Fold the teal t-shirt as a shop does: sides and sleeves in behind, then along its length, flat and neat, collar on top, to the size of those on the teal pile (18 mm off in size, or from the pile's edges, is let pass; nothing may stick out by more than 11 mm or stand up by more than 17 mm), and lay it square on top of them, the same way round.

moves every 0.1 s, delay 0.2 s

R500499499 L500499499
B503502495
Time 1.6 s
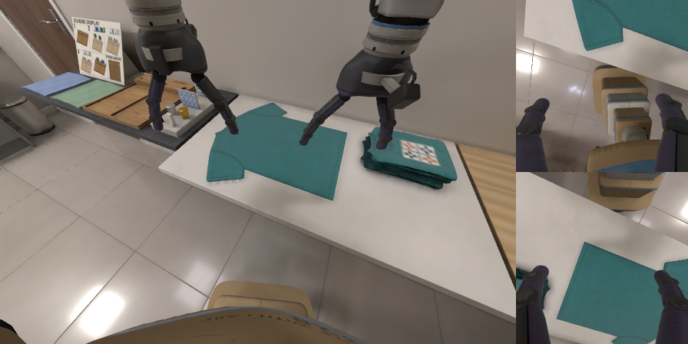C549 R541553313500600500400500508126t500426646i500574647e575480267 L470548317500600500600500492126t500575646i500426647e431477274 E505549

B509507482
B518513466
B526518451
B532522441
B536524434
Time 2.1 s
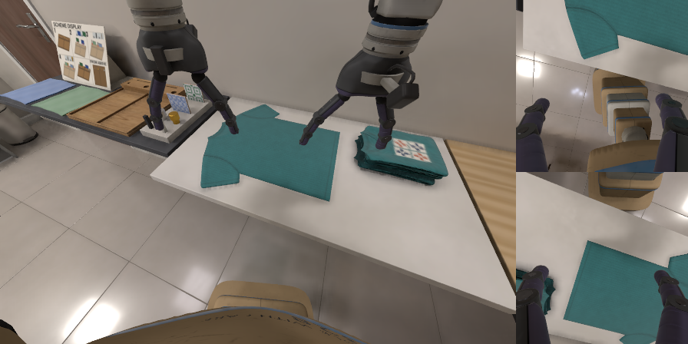C549 R541553313500600500400500508126t500426646i500574647e575480268 L470548318500600500600500492126t500575646i500426647e431477272 E505549

B535524434
B532522439
B528519448
B521514462
B512508478
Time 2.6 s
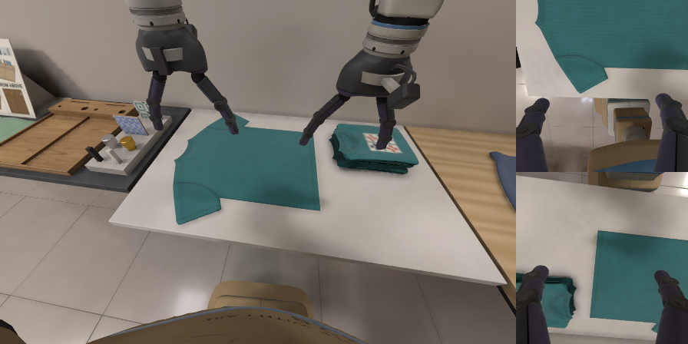C549 R541553313500600500400500508126t500426646i500574647e575480266 L470548317500600500600500492126t500575646i500426647e431477271 E505549

hold
L501498496
hold
hold
hold
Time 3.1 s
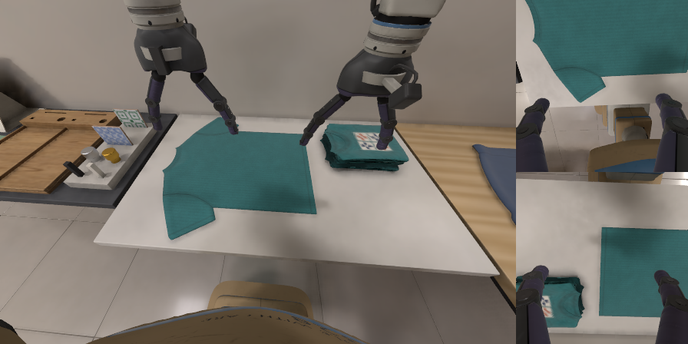C549 R541553313500600500400500508126t500426646i500574647e575480267 L469547317500600500600500492126t500575646i500426647e431476274 E505549

hold
hold
R499502497t500505500i500494500 L497502495500501500500t500495500i500506500
R498506497t500512500i500488500 L495505493t500488500i500512500
R497508496t500512500i500489500 L493507491500502500500t500488500i500512500
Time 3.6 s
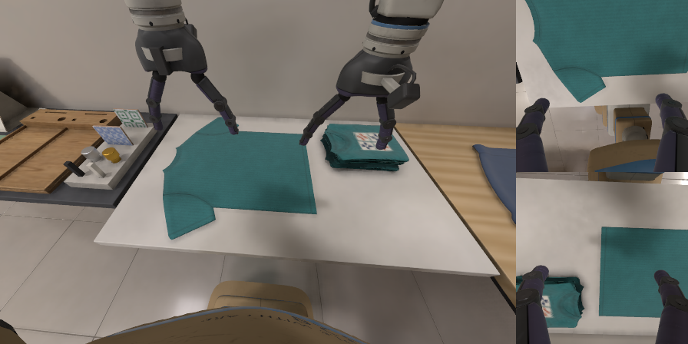C549 R541553313500600500400500508126t500426646i500574647e575480267 L469548317500600500600500492126t500574646i500426647e431477274 E505549

R496509495t500510499i500490499 L492508490500502500500t500490500i500511500
R497510495t500507500i500489500 L492509489500502500500t500493500i500511500
R497511495t500505500i500489500 L491510489500502500500t500495500i500511500
R496513496t500505500i500488500 L490512488500503500500t500495500i500511500
R496513496t500506500i500489500 L491513488500503500500t500494500i500511500
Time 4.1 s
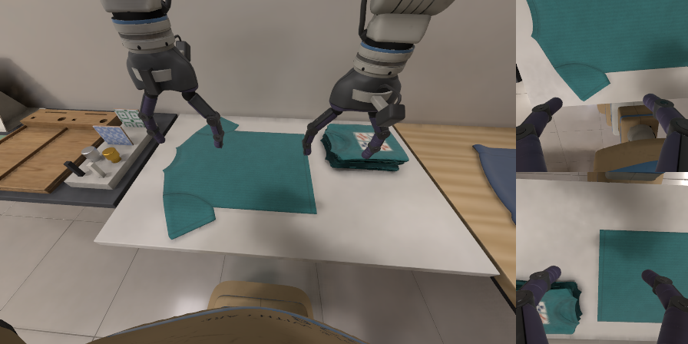C549 R539559311500600500400500508097t500442646i500556647e577482269 L465553312500600500599500488097t500558646i500445647e423478274 E505549

R496514495t500507500i500489500 L490514487500503500500t500493500i500511500
R497515495t500508500i500488500 L490514487500503500500t500492500i500511500
R497515495t500508500i500488500 L490515487500503500500t500492500i500512500
R497515495t500508500i500488500 L490516487500503500500t500492500i500512500
R497516495t500508500i500495500 L490516487500503500500t500492500i500505500
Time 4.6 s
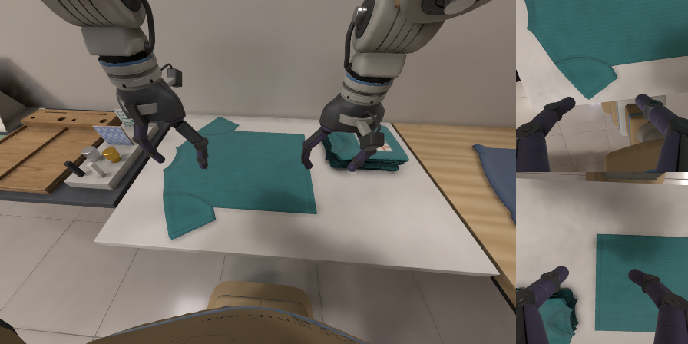C549 R537567309500600500400500508070t500452646i500539647e579485273 L460561306500600500599500483071t500548646i500461647e414480275 E505549

R497517496t500508500i500495500 L490517488500504500500t500492500i500506500
R498517496t500511500i500497500 L491518488499504500500t500489500
R498516496t500501500 L491519488499503500500t500496500i500502500
R498517496t500507499i500487497e499507506 L491520489500503500500t500493498i500513497
R498517496t500505500i500499500 L492519490500503500500t500495500i500501500
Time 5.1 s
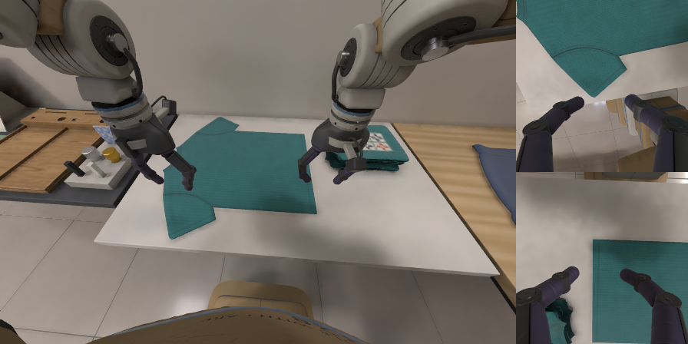C549 R536577308500600500400500508047t500466646i500529647e580490277 L455571300500600500597500476047t500534647i500471647e406484277 E505549

R498517496t500505500i500501500 L493519490500503500500t500491498i500511497
R499516497t500503500 L494520491500504500500t500498501i500495501e496508506
R499516498 L495520492500504500500
R499516498 L496519493500503500500t500502501
R500515498 L496518494500503500500
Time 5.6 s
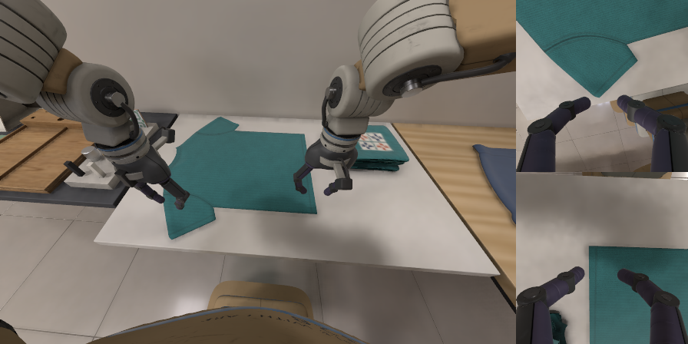C549 R535586306500600500400500508040t500471646i500527646e579494280 L450583295500600500595500470034t500527646i500477646e402489280 E505549

R500514498 L497518495
R500513498 L498518495
R500512498 L498516496501501500500
R500512498501499501500 L499515497
R500510498 L500514498
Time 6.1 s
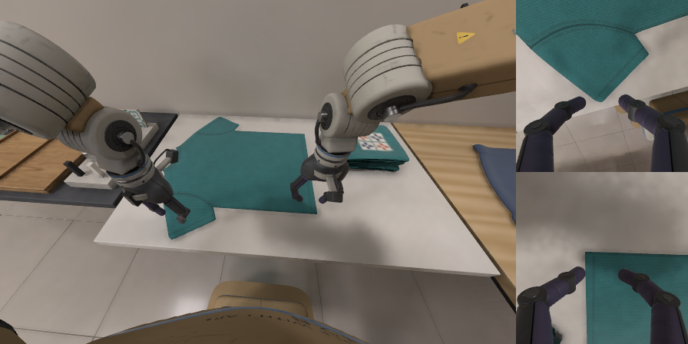C549 R534595306500600500400500508039t500471646i500528646e579499284 L449593293500600500594500467040t500529646i500472647e402495285 E505549

R501509499500500500500 L500512498
R501507500 L500510499
R500504499 L500505499
L500501499
hold
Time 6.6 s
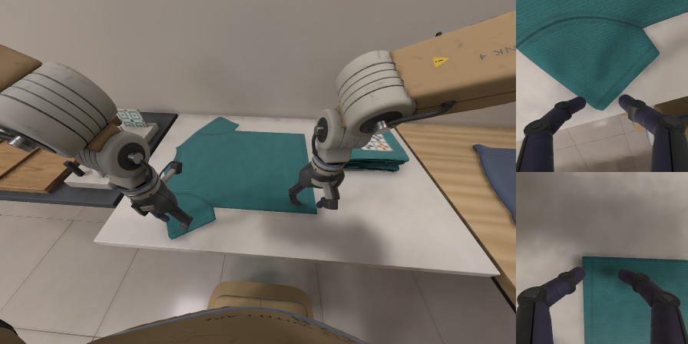C549 R534601306500600500400500507039t500471646i500528646e578503286 L448601293500600500594500466040t500529646i500472647e404500289 E505549

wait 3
R501498499 L501498499
R502498498 L501497499
R501498498
L501498498
hold
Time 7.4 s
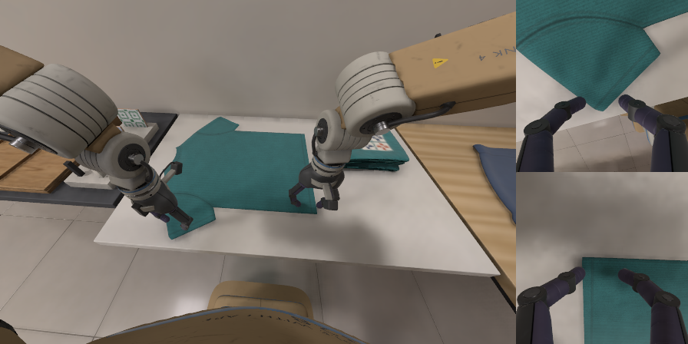C549 R534601306500600500400500507039t500471646i500528646e578503286 L448600293500600500594500466040t500529646i500472647e404500290 E505549

R501499499
R501500499 L500500499e501499500
R500502499 L500503499e501500502
R499505499 L500505500
R499507500 L499506500
R499507500 L499507499
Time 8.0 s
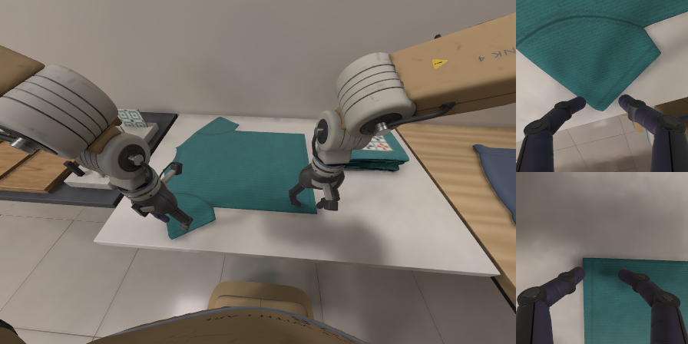C549 R534601306500600500400500507039t500471646i500528646e578504286 L448601293500600500594500466040t500529646i500472647e404500290 E505549

R499507499 L499507499
R499506498 L500506499
R500505499 L500505499
R500504499 L500503499
hold
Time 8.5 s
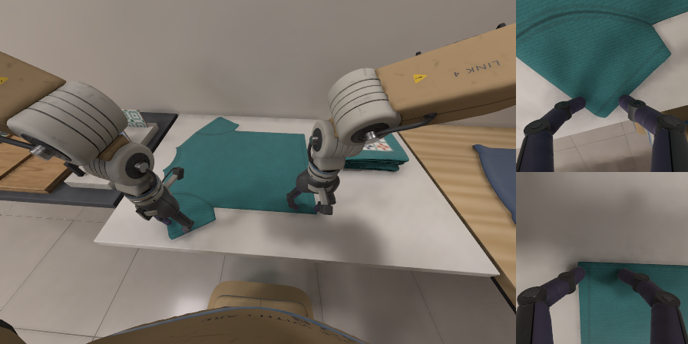C549 R533606306500600500400500507039t500471646i500528646e577507288 L447606293500600500594500466040t500529646i500472647e404503292 E505549

hold
hold
R499500499t500504500i500496500 Lt500495500i500505500
R498500499 L501500499500500500500
R497500499t500504500i500496500 Lt500495500
R497500499t500504500i500496500e495499500 Lt500495500i500505500
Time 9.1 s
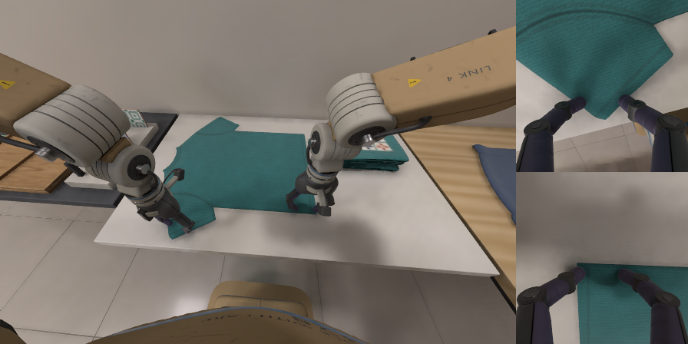C549 R533607306500600500400500507038t500472646i500527646e576508289 L447606293500600500594500466039t500528646i500473647e404504293 E505549

R497500499t500504500i500496500 Lt500495500i500505500
R497500499t500504500i500496500 Lt500495500i500505500
R497500499t500504500i500496500 Lt500495500i500505500
R497500499t500504501i500496501 Lt500495500i500505500
R497500499t500504501i500496501 Lt500495500i500505500
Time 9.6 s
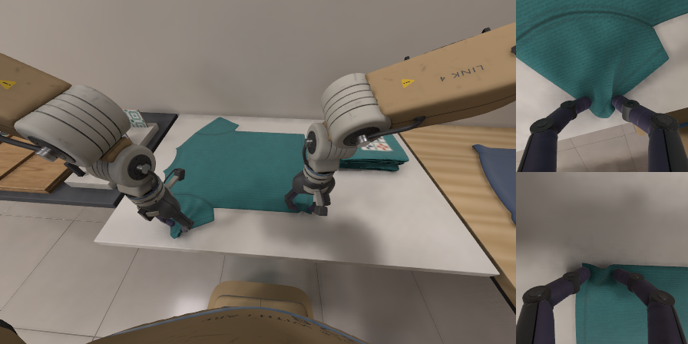C549 R531607306500600500400500507026t500478646i500520646e574507288 L448607293500600500594500466024t500520646i500480646e404504293 E505549

R497500499t500504500i500496500 Lt500495500i500505500
R497501499t500506500i500495500 Lt500496500i500505500
R497501499t500506500i500495500 Lt500496500i500505500
Ri500496500 Lt500496500i500505500
Rt500505500i500495500 Lt500496500i500505500
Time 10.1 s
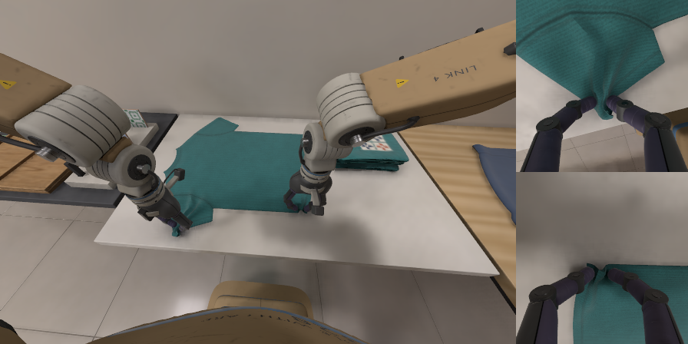C549 R530607306500600500400500507014t500483646i500514646e573507289 L448607293500600500594500466010t500513646i500486646e404504293 E505549

Rt500505500i500495500 Lt500496500i500505500
Rt500505500i500495500 Lt500496500i500505500
Rt500505500i500494500 Lt500495500i500506500
Rt500505500i500494500 Lt500499499i500502499
Rt500502499i500497499 Lt500489495i500517492
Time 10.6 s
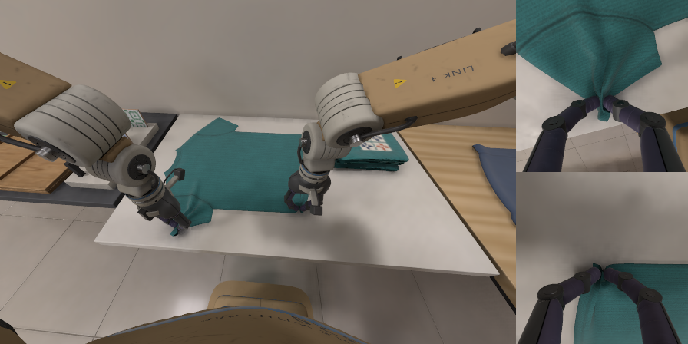C549 R529607306500600500400500507002t500491646i500509647e573507289 L448606293500600500594500466002t500509646i500491647e404504293 E505549

Rt500512494i500482491 Lt500479488i500531481
Rt500522488i500468481 Lt500472483i500539473
Rt500529483i500460473 L500501498
Ri500461473 Li500538474
L500500498t500473484
R501498499 L500496499
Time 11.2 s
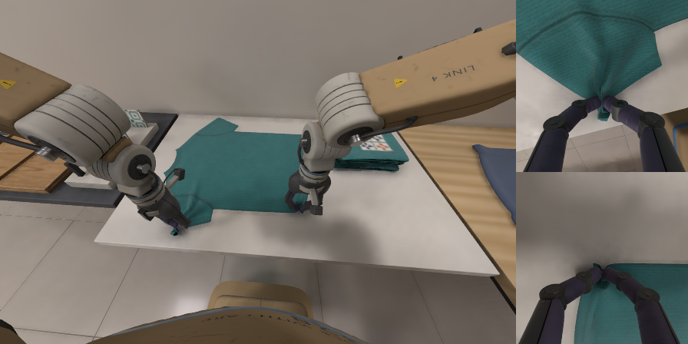C549 R529606306500600500400500507000t500492646i500508647e573507289 L448606293500600500594500466000t500508646i500492646e404504293 E505549

R501496499 L500491499
R501494499 L500487500
R500492500 L501484502500499500500
R500491501 L501483504
R501491503 L501483506500499500500
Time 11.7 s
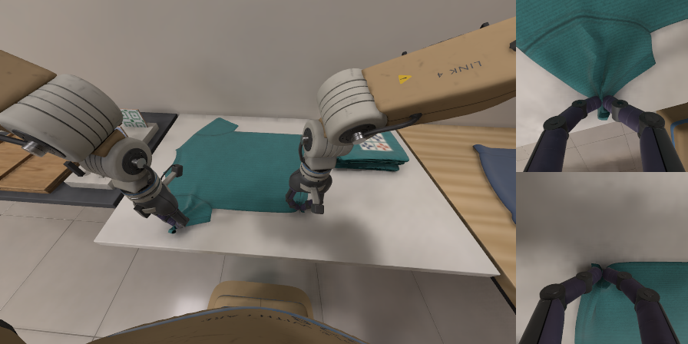C549 R529605306500600500400500507000t500492646i500508647e573507288 L447603293500600500594500466000t500508646i500492647e403502291 E505549

R501491504 L502483508500499500500
R501491505 L502482511500498500500
R501491505 L502482512500497501500
R502491505 L502483513500497501500e504491495
R502491507 L502483515500497500500e504492495
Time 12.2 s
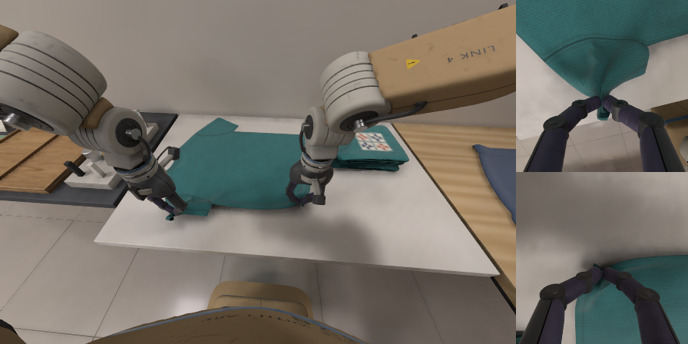C549 R529601309500600500400500507000t500492646i500508647e573504287 L448594298500600500595500469000t500508646i500492646e401497287 E505549

R501491507 L502483515500497500500
R501492507 L502484515500496500500
R501492507 L502484516500496500500
R501492508 L502484517500495500500
R501492508 L502485517501495501500
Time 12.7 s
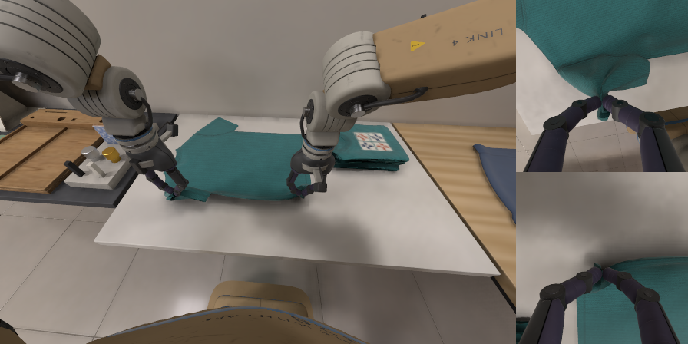C549 R530596313500600500400500507000t500492646i500508647e573502286 L449585307500600500597500476000t500508646i500492646e403493284 E505549

R502492508 L502487517501495501500
R502493509 L503487518500495500500
R502494508 L502489518500496500500
R501495508 L502492517501496500500
R501496507 L502493517501496500500
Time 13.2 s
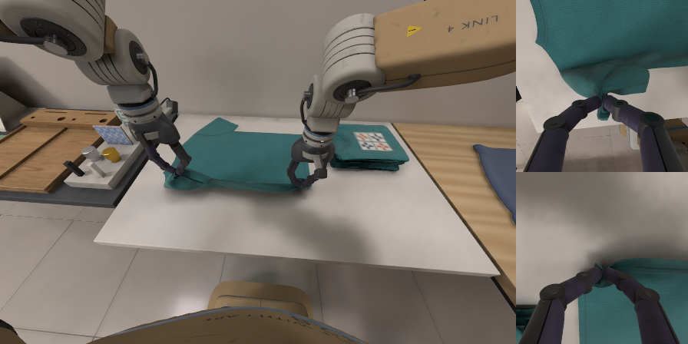C549 R530593318500600500400500507000t500492646i500508647e571501285 L450578317500600499599500484000t500508646i500492646e407491284 E505549

R501497507 L502494516501496500500
R501497506 L502496513500496500500
R501498505 L502497511500497501500
L501498506
L501498501501500500500
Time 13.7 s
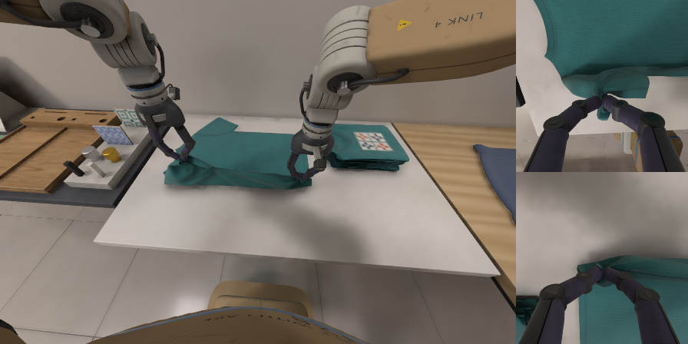C549 R530591323500600500400500507000t500492646i500508647e569502285 L450576326500600499600500492000t500508646i500492646e412491286 E505549

hold
hold
hold
hold
hold
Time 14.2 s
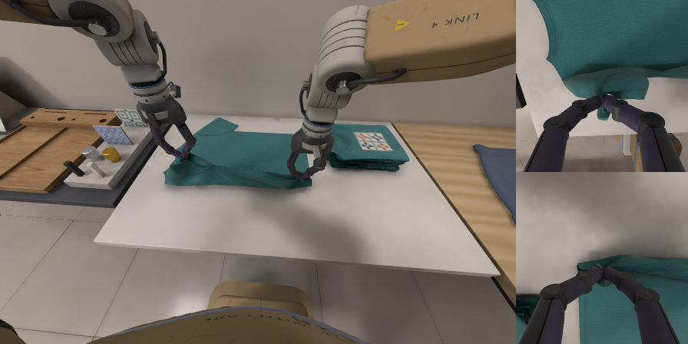C549 R530591323500600500400500507000t500492646i500508647e568502286 L450575328500600500600500492000t500508646i500492646e414491287 E505549

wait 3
R501499498 L500499498 B501500500
R501499496 L500499496 B502500500
R500499495 L501499495 B504500500
R500498493 L501499493 B506500500
R500499492 L500499492 B507500500
R500499490 L500498490 B509500500
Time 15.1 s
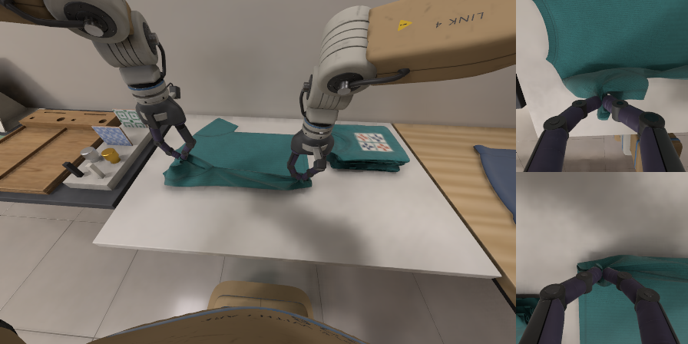C549 R530591322500600500400500507000t500492646i500508647e569502285 L450575326500600500600500492000t500508646i500492646e413491287 E505549

R500499488e503496498 L500498488 B510500500
R500499487 L499499487 B512500500
R500498486 L499499486 B513500500
R500499486 L500499486 B514500500
R500499484 L500498484 B515501500
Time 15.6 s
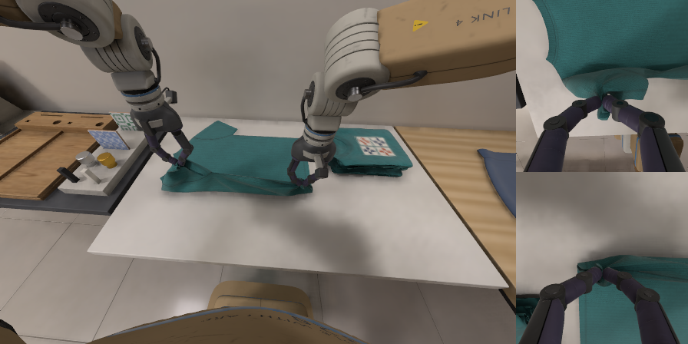C549 R530591316500600500400500507000t500492646i500508647e571500284 L450576321500600500600500492000t500508646i500492646e410491285 E505549

R500499483 L499498483 B516501500
R499499484 L499499483e495497495 B516500500
R499498483 L500499483 B516500500
R500499482 L500498483 B516500500
R500499483 L499498483 B516500500
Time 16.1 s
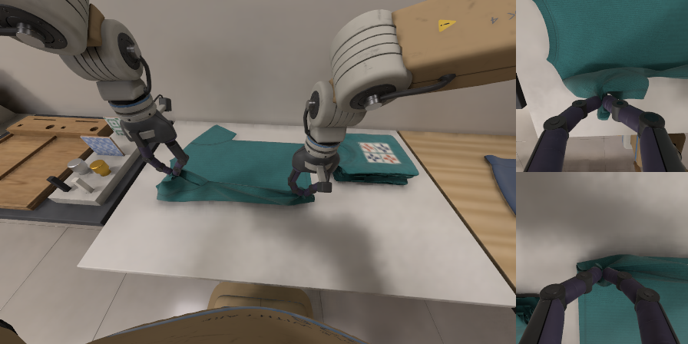C549 R529591308500600500400500507000t500492646i500508647e574499283 L449576313500600501600500492000t500508646i500492646e406490282 E505549

R500499484 L499499484 B516500500
R499499484 L500499484 B515500500
R499499484 L500498484 B515500500
R500499486 L499499486 B513500500
R500498487 L500499487 B512500500
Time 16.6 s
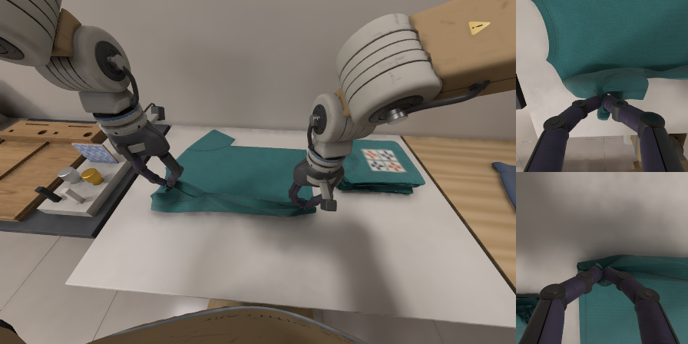C549 R529592300500600500400500507000t500492646i500508647e576498282 L449576304500600501600500492000t500508646i500492646e402489279 E505549

R500499488 L500498488 B511500500
R500499490e499497498 L500498489 B510500501
R500499491 L500499491 B509500501
R500499493 L500499493 B507500500
R500499494 L501499494 B504501500
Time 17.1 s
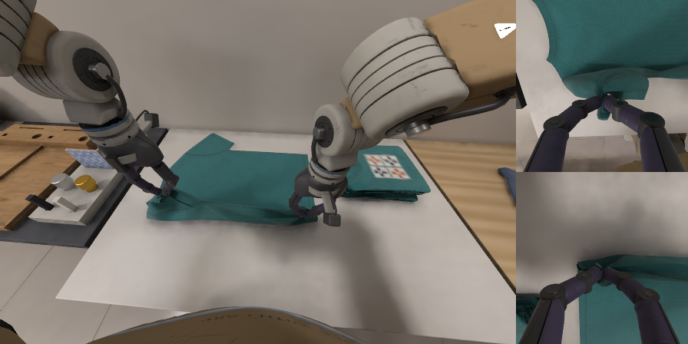C549 R528591294500600500400500507000t500492646i500508647e577497282 L448576298500600500600500492000t500508646i500492646e399489277 E505549

L501498495 B503500500
hold
hold
hold
hold
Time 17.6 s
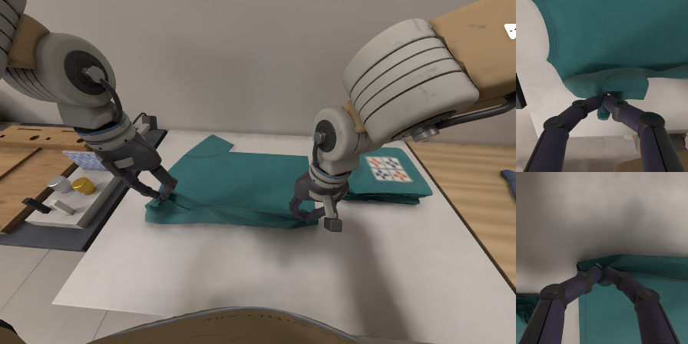C549 R528591292500600500400500507000t500492646i500508647e577496282 L448576297500600500600500492000t500508646i500492646e399488277 E505549

hold
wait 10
R501499501498500500500 L501499504499500500500
R501499504497500500500 L501499509498500500500
R501500506496500501500 L502500513497500501500
R502500506495500501500 L502502514497500501500
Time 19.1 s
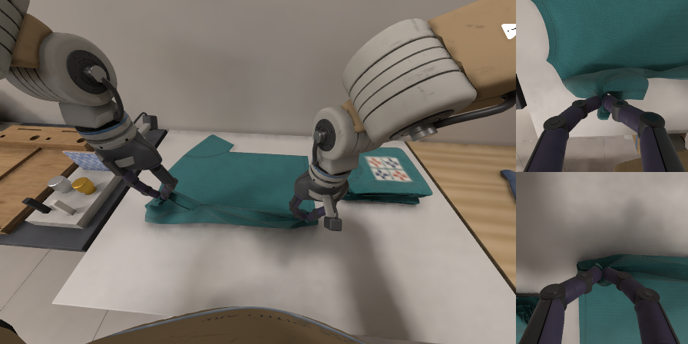C549 R528591293500600499400500507000t500492646i500508647e577497283 L448576298500600499600500492000t500508646i500493646e399489278 E505549

R502500506494500501500 L502503515496500500500
R502501506493500500500 L502504516496500500500
R502503507493500500500 L502507517496500501500
R501503507493500500500 L502508517496500501500
R501503507493500500500 L502509517495500500500
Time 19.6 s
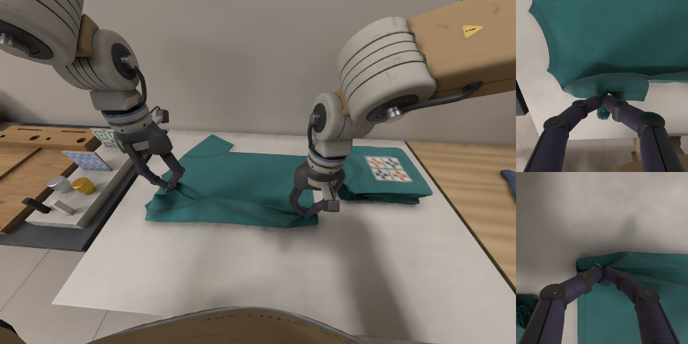C549 R529592296499599488400500507000t500492646i500508647e576499284 L449577306500600492600500492000t500508646i500493646e404491283 E505549

R501504507492500501500 L502510516495500500500
R502504506492500501500 L502511515495500501500
R502504506493500501500 L502512514495500501500
R502505506493500501500 L502513515496500500500
R501506505492500500500 L502513514496500500500
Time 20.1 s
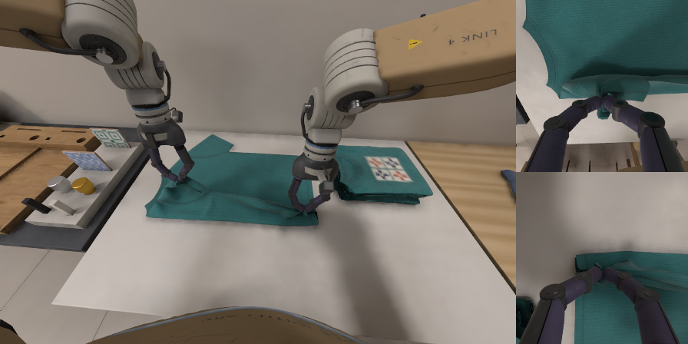C549 R529595300498596474400500507000t500492646i500508647e573504287 L450583315498598481600500492000t500508646i500493646e413496290 E505549

R501506505492500500500 L501513512495500501500
R501505504493500501500 L501514510495500501500
R501505503493500501500 L501514508496500500500
R501505502494500500500 L501513507497500500500
R500505501494500500500 L501513505497500501500
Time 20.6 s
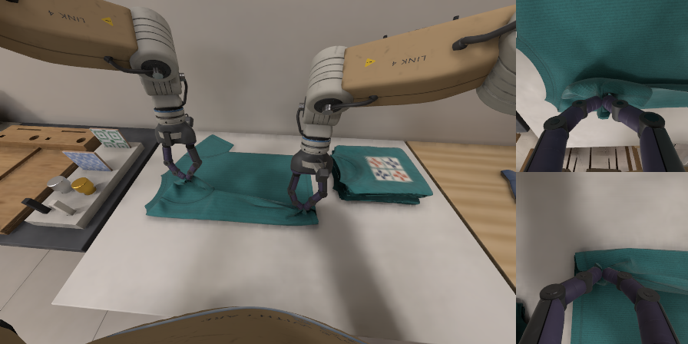C549 R530598303497591460400500507000t500492646i500508647e565510289 L450591323497596471600500492000t500509646i500493646e424503297 E505549

R501505501495500500500 L501512503497500501500
R501505500495500501500 L501511501497500500500
R501504499496500501500 L501509500497500500500
L500505499
hold
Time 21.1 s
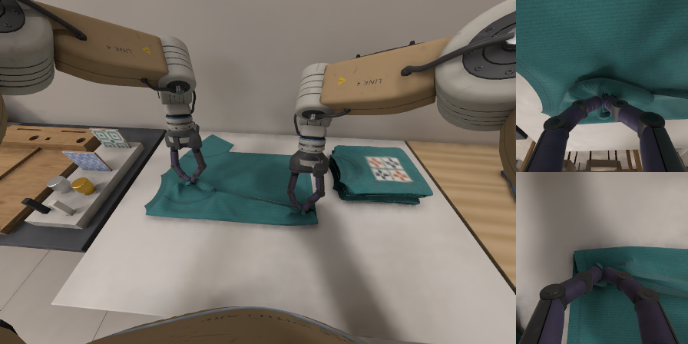C549 R530601305496586449400500507000t500492646i500508647e558515290 L450599325497593465600500492000t500509646i500493646e431510300 E505549

hold
hold
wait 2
L500499497
R501499497
hold
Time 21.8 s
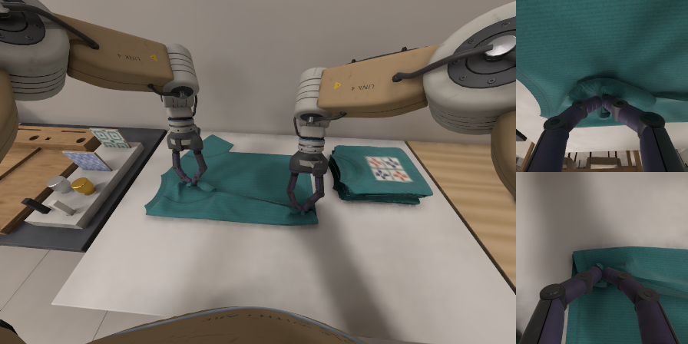C549 R530602305496585448400500507000t500492646i500508647e557516290 L450600326497593463600500492000t500509646i500493646e433512301 E505549

hold
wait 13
R500499497 L500499496
R500499495 L500499494
R501500494 L500499493e497505502
R501500493 L500499493
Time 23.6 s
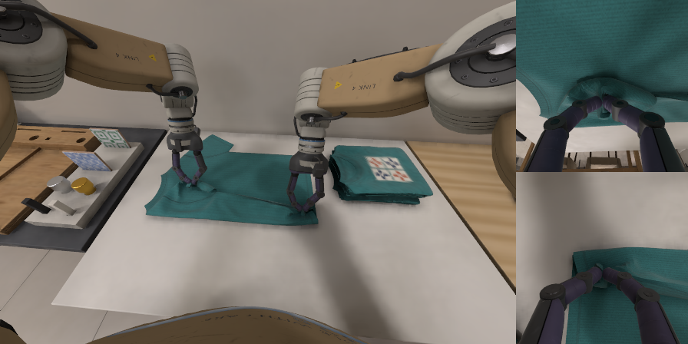C549 R530602304496585448400500507000t500492646i500508647e557516290 L450600325497593463600500492000t500509646i500493646e432511301 E505549

R501500493 L500499493
R501499492 L500499492
R501499492 L500499492
R501500493 L500499493
R501500494 L500499494
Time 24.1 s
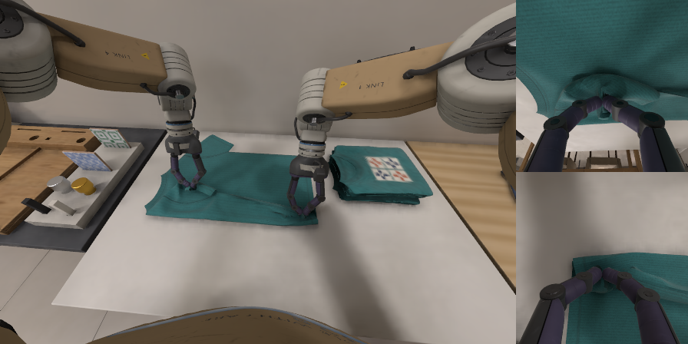C549 R530602302496585448400500507000t500492646i500508647e560516291 L450601322497593463600500492000t500509646i500493646e428512301 E505549

R501500495 L500499494
R501499496
hold
hold
hold
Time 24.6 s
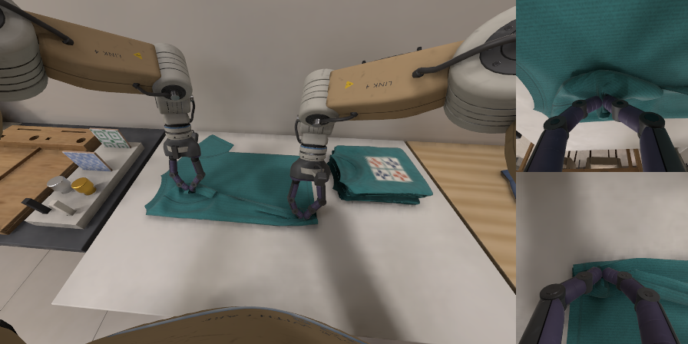C549 R530603299496585448400500507000t500492646i500508647e562515291 L450601320497593463600500492000t500509646i500493646e425511301 E505549

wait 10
R500496498 L500493497
R500494497501500500500 L500487496501500500500
R500492496502500500500 L500483494
R501492496502500500500 L500481493502500500500
R501491495502500500500 L500480490502500500500
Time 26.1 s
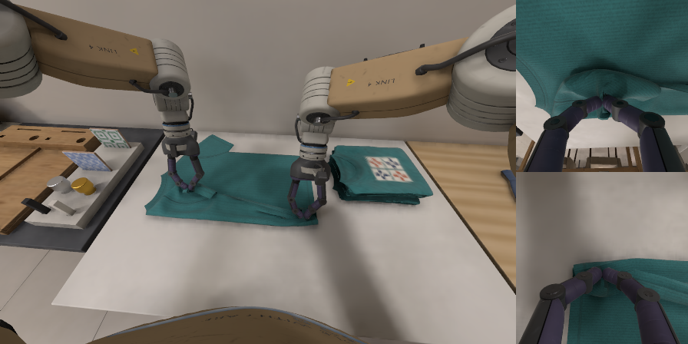C549 R530601299496586449400500507000t500492646i500508647e563514291 L450599319497593464600500492000t500509646i500493646e425509300 E505549

R500490494502500500500 L500479488502499500500
R500491492502500500500 L500478486502499500500
R500491492503500500500 L499478484502500500500
R500491491503500499500 L499480481502500500500
R500492490502500499500 L499482480502500500500e489486488
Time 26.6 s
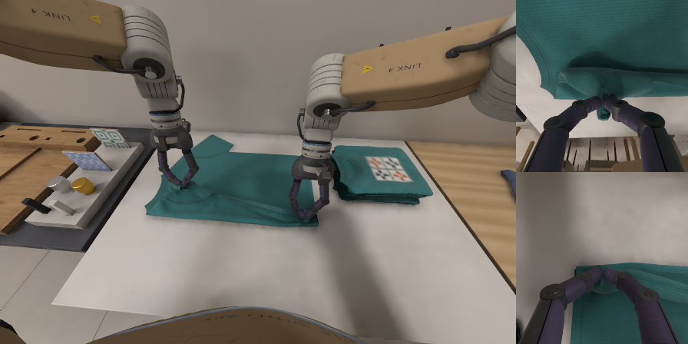C549 R530597297496588452400500507000t500492646i500508647e567511290 L450588315497595468600500493000t500509646i500493646e419502295 E505549

R499494489502500500500 L499484479e490484486
R499494489503500500500 L499485477501500500500e488487487
R500495489 L499488477502500500500
R500497489502500500500 L498491477
R500498490502500500500 L499494479501500499500
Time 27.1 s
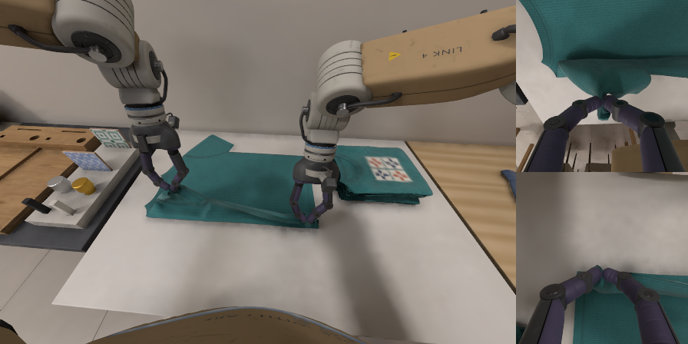C549 R529594293497590457400500507000t500492646i500508647e572508289 L449579304497596472600500492000t500509646i500493646e410494288 E505549

R500498491502500500500 L499495480501500499500
R500498492 L499497482501500500500
R500499493501500500500 L500498485
R500499495 L500499491500500500500
hold
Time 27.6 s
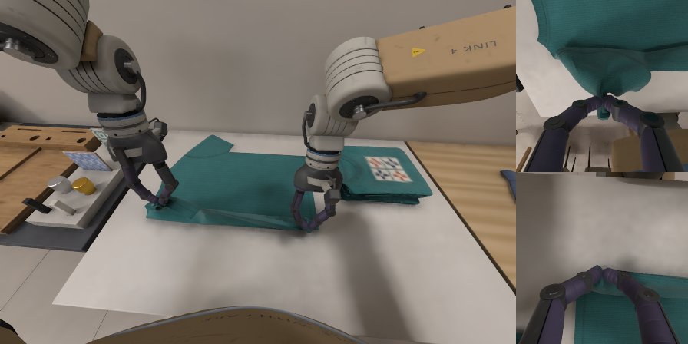C549 R529593288497592460400500507000t500492646i500508647e576507288 L448577294498597475600500492000t500509646i500493646e403493284 E505549

hold
hold
hold
hold
R501499499501500500500
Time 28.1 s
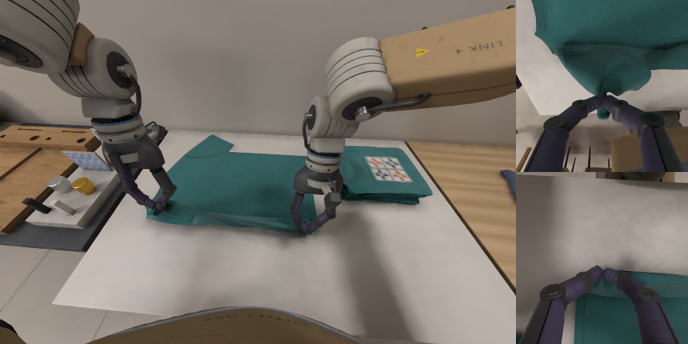C549 R529593287497592461400500507000t500492646i500508647e576507288 L448577292498597475600500492000t500509646i500493646e401493283 E505549

L501498499
hold
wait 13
R501499500499500500500 L501501503
R501500502498500500500 L501503508499500500500
R501501505497500501500 L502504511498500500500
